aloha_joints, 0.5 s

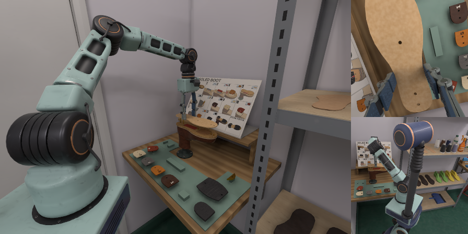R joints -6 48 -57 78 40 75 84, 544 -258 1036, 0 -1 -100, -70 72 -1, 57. Torso joints 375. Base. Camera -234 -275 1284, 94 11 -32, 10 -99 -4
[-0.113, 0.837, -1.002, 1.354, 0.696, 1.311, 1.469, 0.42, 0.375, 0.000, 0.000, 0.000]

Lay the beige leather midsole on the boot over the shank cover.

[-0.111, 0.857, -0.984, 1.383, 0.710, 1.267, 1.457, 0.35, 0.375, 0.000, 0.000, 0.000]
